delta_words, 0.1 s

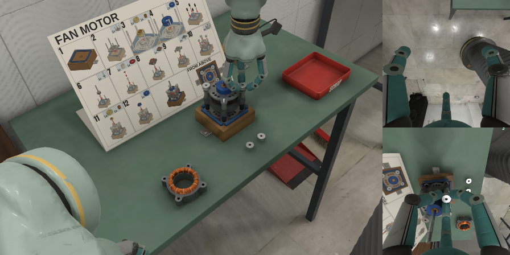R 82 551 661, 0 100 -1, 6 -1 -100, 17, tips 0 -17 145, 15 7 146, -15 8 146. L -127 444 125, 0 100 0, 35 0 94, 142, tips 0 82 147, 71 -41 147, -71 -41 147. Base. Camera 676, -5 72 69, 100 7 0

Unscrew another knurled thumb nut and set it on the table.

R right 0 cw 14 close 17t500506498i490496495m510495496 L right 0 tipaway 0 B500500500
